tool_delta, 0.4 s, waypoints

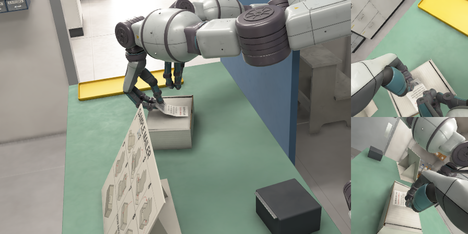R -59 671 1382, -8 96 -27, -27 -28 -92, 0, tips 21 50 153, 30 65 155, 6 63 154. L -128 704 1328, 59 80 -4, 80 -59 -5, 0, tips 22 -48 152, 30 -66 154, 6 -63 154. Base. Camera 1675, -5 50 86, 100 9 0

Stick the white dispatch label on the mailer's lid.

R515542560489501495500t500502499i500498499 L500492503500500500500t501493498i500505498m500504498 B500500500
